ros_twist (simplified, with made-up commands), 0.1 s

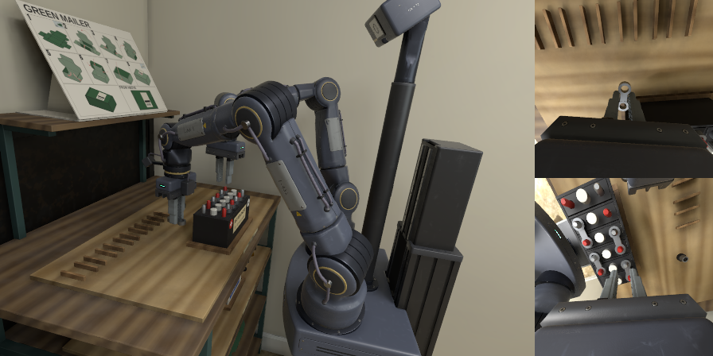R 415 -81 164, -1 0 -100, 97 -25 -1, 21. L 491 75 85, 0 0 -100, -19 -98 0, 15. Base. Camera 131 786 449, 16 -94 -29, -98 -20 10

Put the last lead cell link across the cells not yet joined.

right_twist: {linear: {x: 0.249, y: -0.100, z: -0.090}, angular: {x: 0.01, y: -0.01, z: -1.21}}
right_gripper: {position: 0.035}
left_twist: {linear: {x: -0.011, y: 0.020, z: 0.165}, angular: {x: -0.01, y: 0.00, z: -1.35}}
left_gripper: {position: 0.008}
cmd_vel: {linear: {x: 0.000, y: 0.000}, angular: {z: 0.00}}
